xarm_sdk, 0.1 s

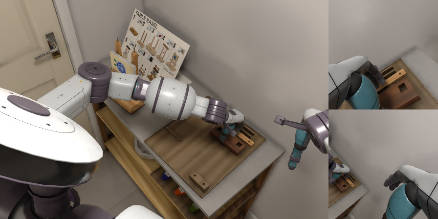R 576 -387 421, 0 0 -100, 100 0 0, 119, tips 21 -14 152, 30 130 154, 6 130 155. L 773 -153 73, 1 0 -100, -95 30 -1, 63, tips 21 -16 153, 29 -99 155, 6 -100 155. Base. Camera -27 -307 1129, 55 34 -76, 52 -86 0
right.set_servo_cartesian([575.5, -387.3, 421.2, -180.0, 0.0, 90.0])
right.set_gripper_position(850)
right.move_thumb(21.3, -13.6, 151.9)
right.move_index(29.9, 129.6, 153.6)
right.move_middle(5.7, 130.3, 154.5)
left.set_servo_cartesian([772.9, -153.0, 73.0, -179.7, 0.0, -107.5])
left.set_gripper_position(448)
left.move_thumb(21.3, -16.3, 153.0)
left.move_index(29.5, -99.3, 154.8)
left.move_middle(5.7, -99.6, 154.6)
base.move(0.0, 0.0, 0.0)

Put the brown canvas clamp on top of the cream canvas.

right.set_servo_cartesian([575.7, -387.2, 421.4, -180.0, 0.0, 90.0])
right.move_thumb(21.2, -13.5, 151.9)
left.set_servo_cartesian([773.5, -152.7, 50.8, -179.6, 0.0, -107.5])
left.set_gripper_position(449)
left.move_thumb(21.4, -16.4, 153.1)
left.move_index(29.4, -99.5, 154.9)
left.move_middle(5.5, -99.6, 154.5)
base.move(-0.1, 0.1, 0.0)
